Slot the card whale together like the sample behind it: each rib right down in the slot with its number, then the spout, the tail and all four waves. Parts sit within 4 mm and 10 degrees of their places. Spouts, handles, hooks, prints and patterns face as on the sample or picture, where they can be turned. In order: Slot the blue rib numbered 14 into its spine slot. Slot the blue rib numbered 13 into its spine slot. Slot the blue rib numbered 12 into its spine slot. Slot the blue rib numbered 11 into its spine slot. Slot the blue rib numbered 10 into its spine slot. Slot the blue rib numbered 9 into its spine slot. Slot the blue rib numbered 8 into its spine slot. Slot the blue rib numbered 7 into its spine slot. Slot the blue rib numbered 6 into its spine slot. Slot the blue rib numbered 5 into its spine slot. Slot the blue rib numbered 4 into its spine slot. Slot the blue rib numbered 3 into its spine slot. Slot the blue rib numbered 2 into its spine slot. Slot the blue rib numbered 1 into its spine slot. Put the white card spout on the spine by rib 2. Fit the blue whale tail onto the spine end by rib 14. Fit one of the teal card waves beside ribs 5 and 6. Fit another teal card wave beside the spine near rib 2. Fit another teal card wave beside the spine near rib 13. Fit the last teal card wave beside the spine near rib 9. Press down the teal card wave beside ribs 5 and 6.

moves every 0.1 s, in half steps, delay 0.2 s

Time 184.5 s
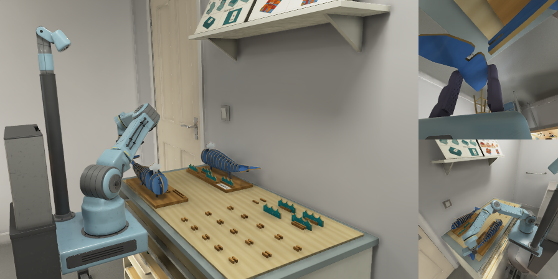C511 R386605692500600499502499400039e430541626

hold
hold
R495494494
R491488489502502501500
R494488486
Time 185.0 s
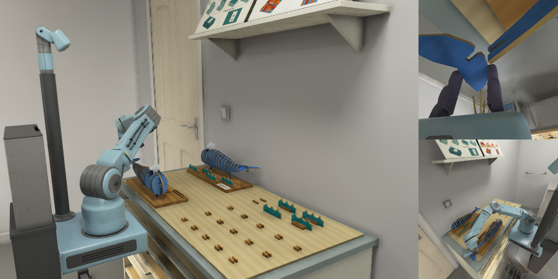C511 R386608692500600499502499400039e431543627

R502494488
R502498492
R501500496
R503500497
R503500497
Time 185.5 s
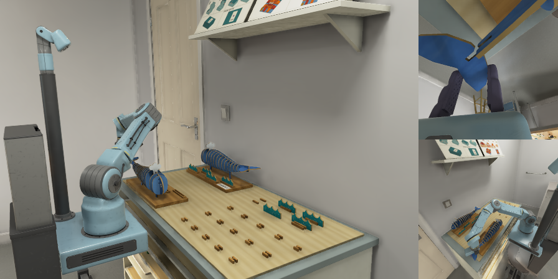C511 R385606689500600500502500400039e432540625

R501500496
hold
R501500496
R503500497
R503498497
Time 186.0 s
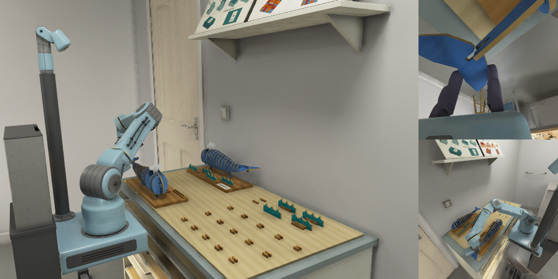C511 R386606689500600500502500400039e433540624

R503498497
R504500495
R504500495
R504500495
R502500494
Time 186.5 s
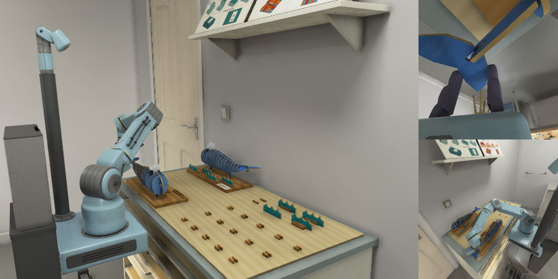C511 R387606687500600500502500400039e434539624

hold
R501498498
hold
hold
R503500497
R505500491
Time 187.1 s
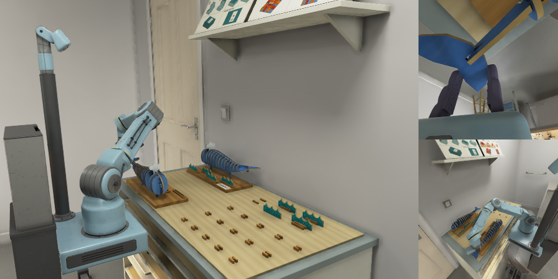C511 R387606686500600500502500400039e435538623

R508500488
R508500488
R505500489
R505500489
R507500490
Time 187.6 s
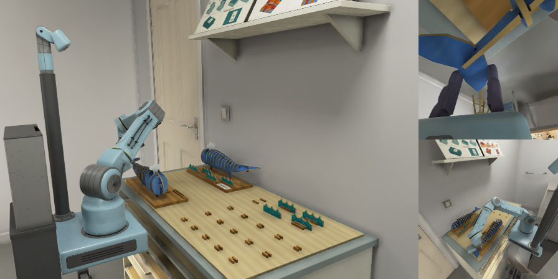C511 R388606684500600500502500400040e437537622

R507500490
R505500489
R505500489e512500495
R507500490e514502494
R505500489
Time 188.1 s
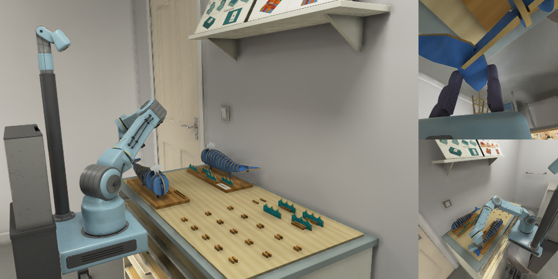C511 R390606681500600500502500400040e439536620

R502498492
hold
hold
R500500500500500500490
R499500502500500500515
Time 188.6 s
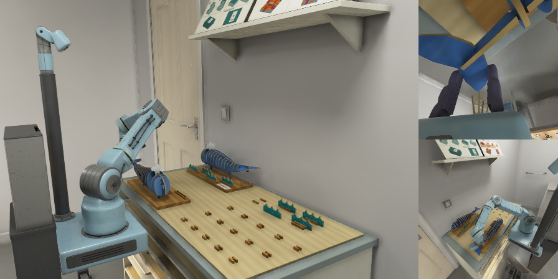C511 R391606680500600500502500400040e441536619

hold
hold
hold
hold
hold
hold
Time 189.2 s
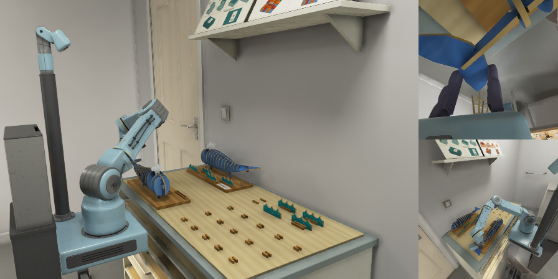C511 R391606680500600500502500400042e441536619

hold
hold
R501498496
R500494492
R500480494
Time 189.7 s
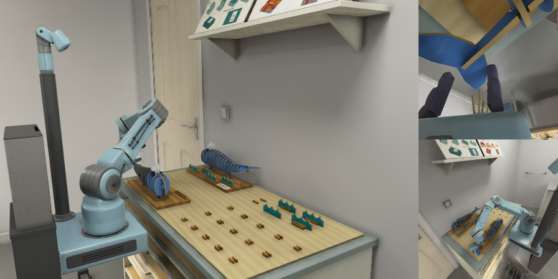C511 R391606680500600500502500400055e441536619

R501468498500498500503
R506462500496492499500
R513464500492484500504
R515480500488476498500
R519492500486472498500
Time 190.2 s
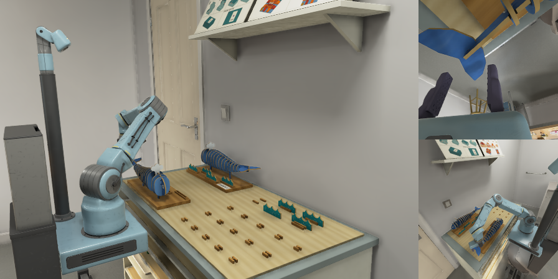C511 R392599679500600498506498400059e440532617

R520500498486470498500
R521502498486470498504
R521504500487470496500
R521504500487472494500
R520502498489476495500e491506508
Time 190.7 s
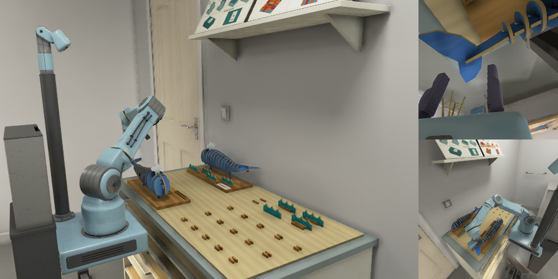C511 R397597678504599486533485407063e438532618

R515500498491478495500e494506506
R508502500
R502500501498496499500
hold
hold
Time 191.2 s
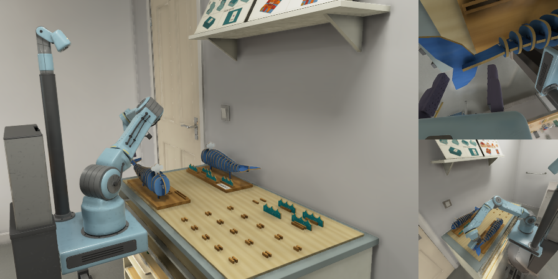C511 R401598678511597479548477415063e435534620

R500510500502500501503
R500522500
R501524498
R500520500
R500516500
